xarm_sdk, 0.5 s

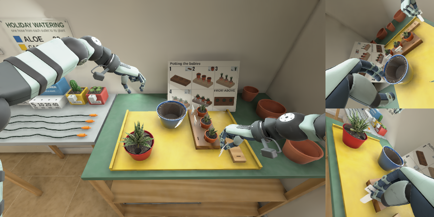R 402 -245 138, -8 20 -98, 83 56 4, 0, tips 12 36 104, 20 43 105, 5 45 105, -8 35 47. L 605 80 263, 6 -8 -99, -28 96 -10, 36, tips 13 -15 104, 20 -64 105, 5 -64 105, -8 -34 55. Base. Camera 139 -6 550, 76 -4 -64, -6 -100 0
right.set_servo_cartesian([401.9, -244.7, 138.2, 177.4, -12.2, 124.3])
right.set_gripper_position(0)
right.move_thumb(12.0, 36.0, 104.0)
right.move_index(20.2, 43.5, 105.3)
right.move_middle(4.8, 44.6, 104.7)
right.move_ring(-8.2, 34.8, 47.4)
left.set_servo_cartesian([604.7, 79.8, 262.7, -174.4, 2.2, -163.7])
left.set_gripper_position(377)
left.move_thumb(12.6, -15.3, 104.3)
left.move_index(20.0, -63.5, 105.4)
left.move_middle(5.2, -63.6, 104.9)
left.move_ring(-8.2, -33.7, 55.2)
base.move(0.0, 0.0, 0.0)

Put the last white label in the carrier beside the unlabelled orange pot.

right.set_servo_cartesian([454.5, -204.9, 129.8, 174.8, -12.0, 156.4])
right.move_thumb(19.0, 73.0, 77.3)
right.move_index(14.2, 22.5, 93.3)
right.move_middle(3.8, 25.5, 92.6)
right.move_ring(-8.2, 35.3, 47.2)
left.set_servo_cartesian([604.9, 80.0, 262.6, -174.4, 2.2, -163.7])
left.set_gripper_position(380)
left.move_thumb(12.6, -15.1, 104.1)
left.move_index(19.6, -63.6, 105.2)
left.move_middle(5.1, -63.6, 104.9)
left.move_ring(-8.3, -34.0, 54.6)
